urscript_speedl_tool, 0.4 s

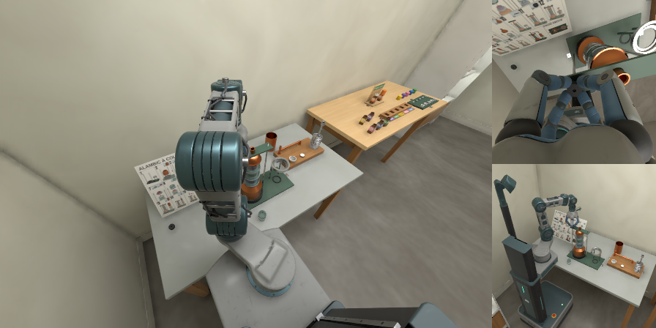R -45 478 469, 0 100 0, 85 0 -52, 21, tips 0 -19 156, 20 0 156, 0 21 156, -19 0 156. Base. Camera 837, 0 75 67, 100 0 0

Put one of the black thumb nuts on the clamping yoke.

speedl(in_tool([0.002, -0.001, 0.000, 0.01, -0.02, 1.53]), a=5)
rq_move(245)
set_thumb([0.000, 0.000, 0.000])
set_index([0.000, 0.000, 0.000])
set_middle([0.000, 0.000, 0.000])
set_ring([0.000, 0.000, 0.000])
set_base([0.000, 0.000, 0.000])
